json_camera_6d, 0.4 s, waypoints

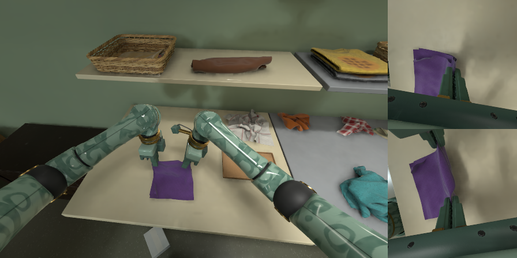R -34 135 585, -36 73 59, 9 -60 80, 3. L -149 130 590, -1 80 61, 11 -60 79, 3. Base. Head 6 46. Camera 1406, 0 -70 -72
{"right": {"position": [-0.034, 0.135, 0.585], "rotation": [-0.929, -0.339, -0.147, 0.092, -0.596, 0.798], "gripper": 0.003}, "left": {"position": [-0.149, 0.130, 0.590], "rotation": [-0.994, -0.069, 0.080, 0.106, -0.602, 0.791], "gripper": 0.003}, "base": [0.000, 0.000, 0.000], "head": [0.101, 0.800]}

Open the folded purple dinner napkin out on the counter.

{"right": {"position": [-0.032, 0.137, 0.613], "rotation": [-0.928, -0.350, -0.123, 0.099, -0.553, 0.827], "gripper": 0.005}, "left": {"position": [-0.146, 0.132, 0.619], "rotation": [-0.994, -0.072, 0.077, 0.104, -0.557, 0.824], "gripper": 0.000}, "base": [0.000, 0.000, 0.000], "head": [0.101, 0.801]}
